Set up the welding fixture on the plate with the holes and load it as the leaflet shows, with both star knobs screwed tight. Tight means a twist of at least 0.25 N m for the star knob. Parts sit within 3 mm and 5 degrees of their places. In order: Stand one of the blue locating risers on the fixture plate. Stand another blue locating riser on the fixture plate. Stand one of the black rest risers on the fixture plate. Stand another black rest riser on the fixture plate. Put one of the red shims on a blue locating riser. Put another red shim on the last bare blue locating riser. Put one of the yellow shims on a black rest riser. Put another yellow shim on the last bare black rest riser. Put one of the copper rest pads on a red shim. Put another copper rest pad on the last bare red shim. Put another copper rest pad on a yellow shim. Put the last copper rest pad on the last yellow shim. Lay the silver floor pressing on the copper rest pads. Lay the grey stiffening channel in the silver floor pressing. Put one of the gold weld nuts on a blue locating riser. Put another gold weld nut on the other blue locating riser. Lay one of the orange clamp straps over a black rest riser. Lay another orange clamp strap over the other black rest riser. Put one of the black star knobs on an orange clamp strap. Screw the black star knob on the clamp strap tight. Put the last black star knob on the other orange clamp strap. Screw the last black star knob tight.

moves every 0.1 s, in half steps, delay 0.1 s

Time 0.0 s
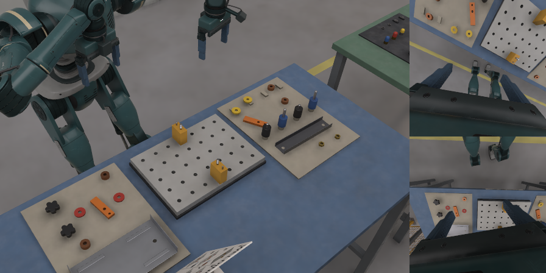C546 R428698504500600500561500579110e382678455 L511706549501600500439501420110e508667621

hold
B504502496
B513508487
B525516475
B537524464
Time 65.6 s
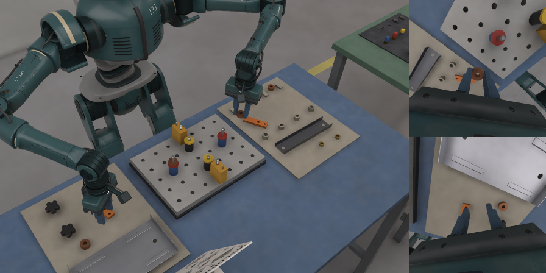C546 R433761425500600500471501404038e366697457 L535750518500600500410500543025e561687588

R435534433498512502500 L431484433500514500500
R452534454 L448498451500508500500
R474530474500502500500 L470508470
R492516490 L488510488
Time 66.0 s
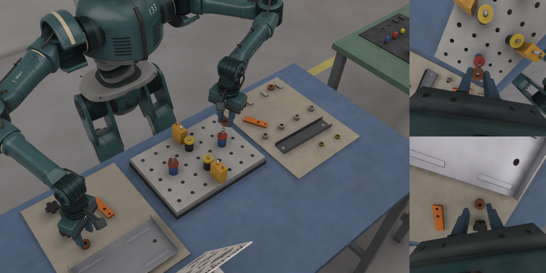C546 R420768411500600500462500407038e364698458 L521747505500600501415500553025e556685571

hold
R500500500
hold
R500502500 L502502500
R500512500 L500512502
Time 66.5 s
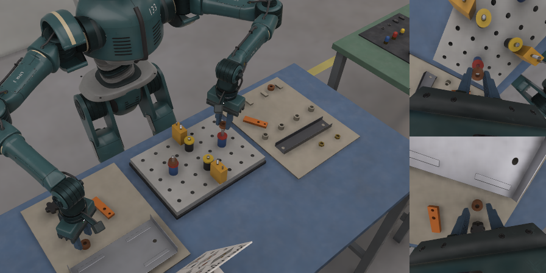C546 R419770410500600500463500407038e364699458 L520748503500600500415500553025e555686569

R500524502 L500526502
R500530502 L500536502
R500528502500500500462 L500538500
R500518502 L500536500
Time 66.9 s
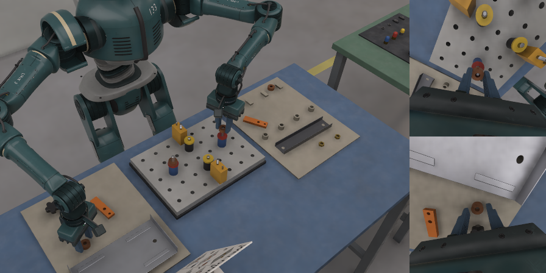C546 R419774410500600500462500407038e365700458 L520752504500600500415500553025e555688569

R500508500 L500532500
L500518500
hold
hold
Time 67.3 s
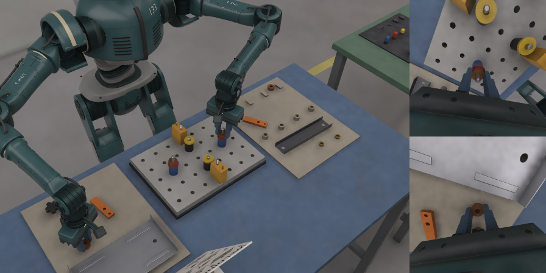C546 R419776410500600500462500407025e365701458 L520759504500600500415500553025e555691568

hold
hold
L500502500500500500514
L500502500500500500513
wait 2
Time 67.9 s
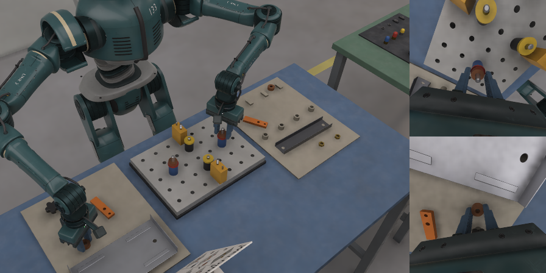C546 R419776410500600500462500407025e365701458 L520759504500600500415500553033e555691568

R502490500 L500488500
R506472504e498498500 L502470502e502478504
R524454516e496484500 L516460522
R552448541e508480494 L537468558
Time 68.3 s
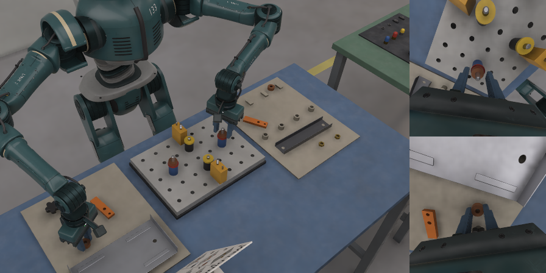C546 R419775410500600500462500407025e365701458 L520757504500600500415500553038e555690569

R577450559e520484490 L555486585
R591460567 L563502595
R591472569 L563516597
R591474569 L563520597
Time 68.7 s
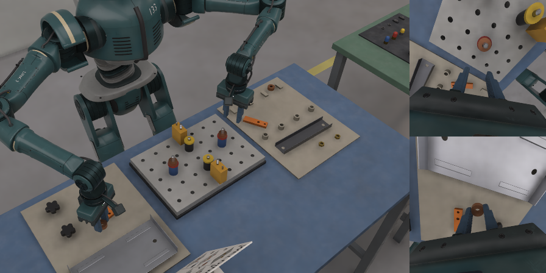C546 R434764421500600500462500407025e368698456 L530752519500600499415500553038e560687586

R591474569 L563520597
R591474569 L563520597e491502614
R591476571 L563520597502502498500
R591476571 L561518597
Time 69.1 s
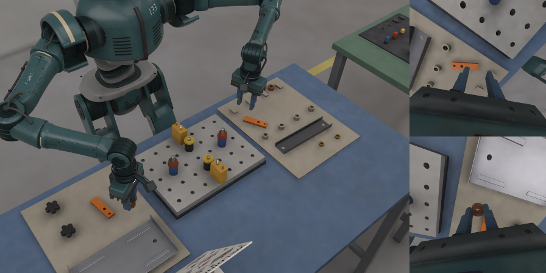C546 R452759435500600500462500407025e380697453 L542757539499600499415500553038e561689610

R591474571 L561518597
R591474569500500498500e582488497 L563520597
R591476569 L563520599e457506592
R591478569 L563518599
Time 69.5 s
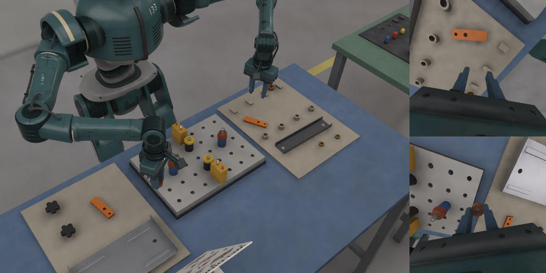C546 R469754448500600500463500407025e396696452 L553760556499600500416500554038e555691632

R593482571 L561520595
R591494571 L559528593
R591498569 L547528574
R589502567 L532528548
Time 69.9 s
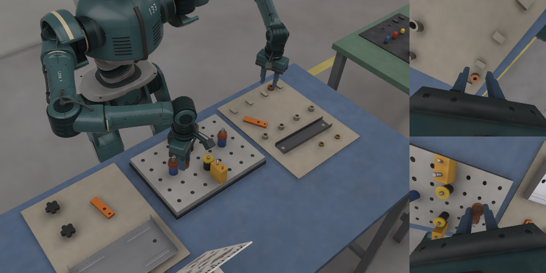C546 R490750465500600500462500407025e416694455 L567765579499600500416499554038e545691648

R573510557 L516522524502500498500
R550520537
R524520518
R508510506
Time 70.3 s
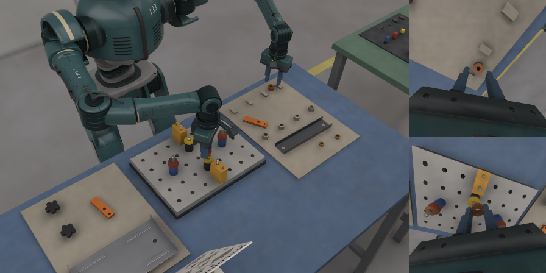C546 R505751476500600500463500407025e432696462 L571770586500600500416500554038e543691650

L500500500
hold
hold
R498510500 L498514498
R496520500 L496530496
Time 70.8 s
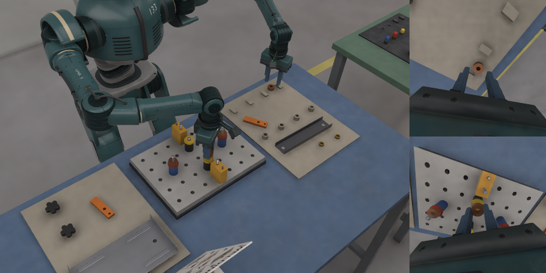C546 R507753477500600500463500407025e433697463 L571770586500600500416500554038e543691650

R496524500 L496536496
R500522500 L498532498500500500462
R500514500 L500520500
hold
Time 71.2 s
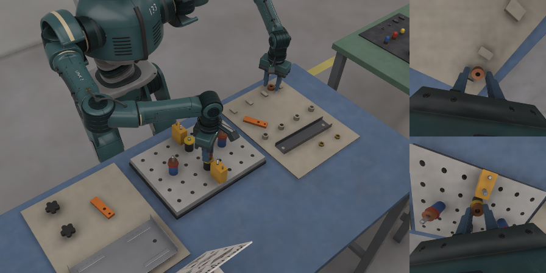C546 R506758477500600500463500407025e433699463 L571776585500600500416500554034e545692648

L500502500
hold
hold
R500500500500500500514
R500500500500500500513
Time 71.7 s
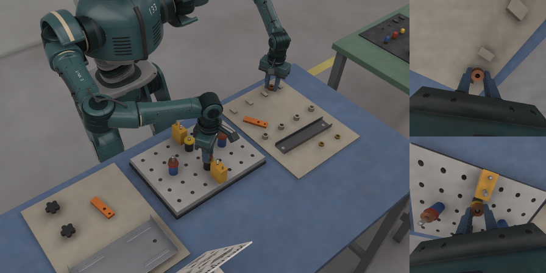C546 R506758477500600500463500407025e433699463 L571777585500600500416500554027e545692648

hold
hold
R500492500 L498492498
R500476500 L496474496
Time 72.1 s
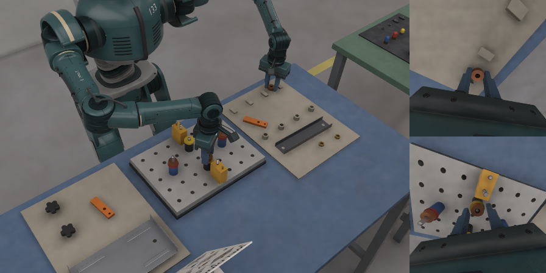C546 R506758477500600500463500407038e433699463 L571777585500600500416500554027e545692648

R488462486500502500497 L482458480500498500500
R466458462500506500500 L458450454498494500500
R445472439500512500495 L439456429500490500500
R435492425500518500500 L429466419500486500500
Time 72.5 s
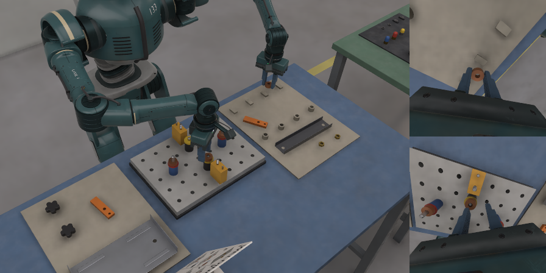C546 R503752474500600500461500408035e429696461 L567770581500600500415500552027e545691648

R431508423502522500496 L425476417500482502500
R429516421502524502500 L423480417500478502500e543498428
R429516421500526502495 L423482415500478502500
R429518421500526502500 L425482415498476500500e541492406
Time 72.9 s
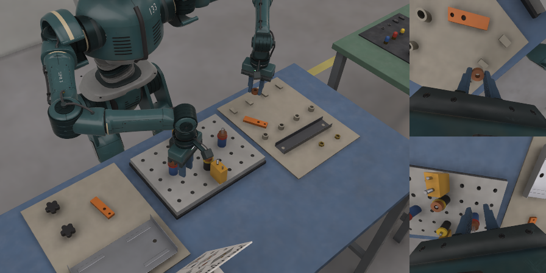C546 R487752456500600500446500416022e414696455 L550763562500600501408500539027e553692636

R429518423500524500500 L423482417498476500500e535490400
R429516421500524500500 L425478417498476500500
R429516421500524500500 L423480417500478502500
R429518421500524500500 L423482417500476502500
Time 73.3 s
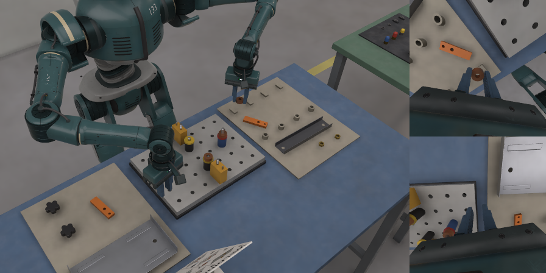C546 R472756440500600501432501427021e400697452 L534759544501600500403501524027e560690615

R431520423500522500503 L423482417500476502500
R433524427498518502500 L423480417498476502500e491492382
R447528441498512502496 L423480417498478502500e483488384
R466526464 L425480417500478500500e473490384
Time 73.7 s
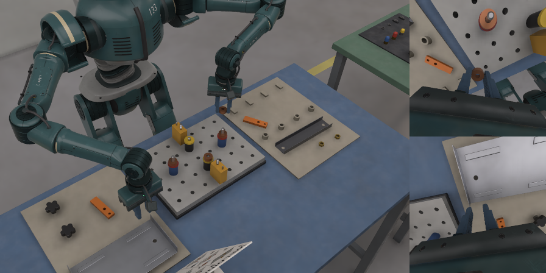C546 R458761424500600500422500438024e390698452 L519755527500600500400500507027e561689591

R484518482 L425480417500478502500e467492392
R494512494500500500500 L425482419498478502500e457496396
L425486419498482500500e451496401
L427494421500488500500e445500405
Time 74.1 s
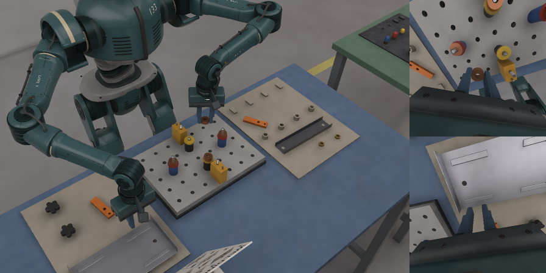C546 R455764421500600500421500439020e388700453 L505752512500600500400500493027e554687567

L441504435500494502500
L462516460498496502500
L484524484
hold
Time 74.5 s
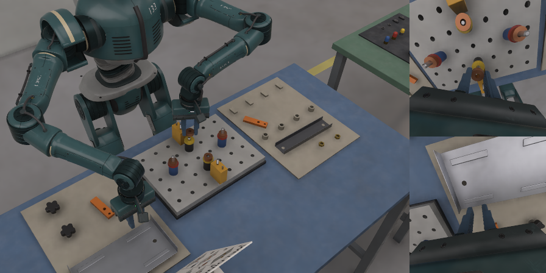C546 R455764421500600500421500439020e388699453 L493753499500600500401500487027e545689552

hold
hold
L500510500
L500520498
L500526498
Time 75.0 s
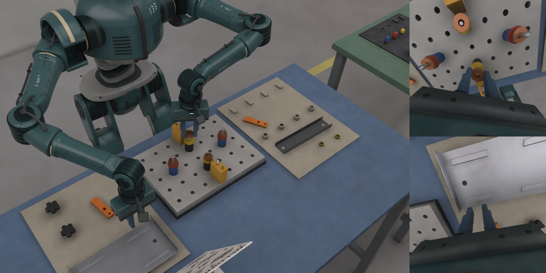C546 R455764421500600500421500439020e388699453 L493755498500600499401500487027e544690551

L500522498
L500514500
hold
hold
